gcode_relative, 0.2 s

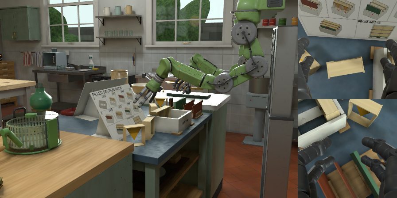R 497 -315 208, 40 43 -81, 79 -60 8, 48, tips 18 -33 147, 18 32 147, -18 32 146, -18 -32 147. L 603 154 207, 57 -6 -82, -10 -99 0, 126, tips 18 71 147, 18 -71 146, -18 -71 147, -18 71 147. Base. Camera 81 1676 520, 30 -94 -18, -95 -31 0

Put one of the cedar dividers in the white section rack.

T1 G91 G1 X-15.3 Y-25.8 Z5.4 A-1.5 B2.1 C7.7 S49.9
